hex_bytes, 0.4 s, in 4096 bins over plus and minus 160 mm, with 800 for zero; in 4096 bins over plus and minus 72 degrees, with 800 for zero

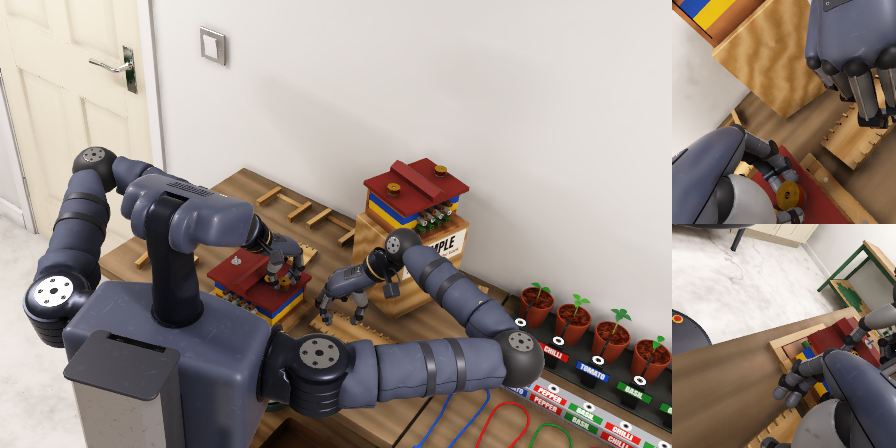R 85 1060 1065, 0 100 0, -100 0 8, 36, tips 15 21 124, 24 72 125, 6 72 125, -10 40 66, -22 39 60. L -38 1042 1153, 0 100 1, -77 1 -64, 20, tips 14 -28 124, 24 -63 125, 6 -61 125, -10 -43 56, -22 -42 51. Base. Camera 1153, 4 61 79, 100 -7 0

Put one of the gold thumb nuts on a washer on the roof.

8008008008008008009F88008008008008008008008008008008008008008008008017FF808800800800B167F28FD82D81076A81C80275C829800800800800800800800800800
